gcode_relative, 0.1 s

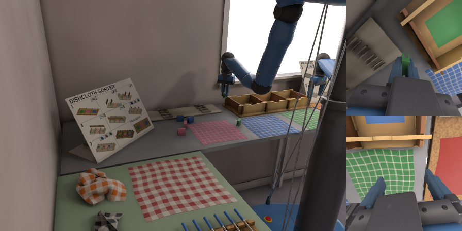R 465 -164 112, 0 0 -100, 50 -86 0, 93. L 446 393 114, 0 0 -100, -43 -90 0, 15. Base. Camera -1168 651 629, 92 4 -38, 4 -100 0

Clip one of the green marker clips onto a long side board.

T2 G91 G1 X7.7 Y-7.4 Z0.1 A0.2 B0.1 C-3.3 S0.2
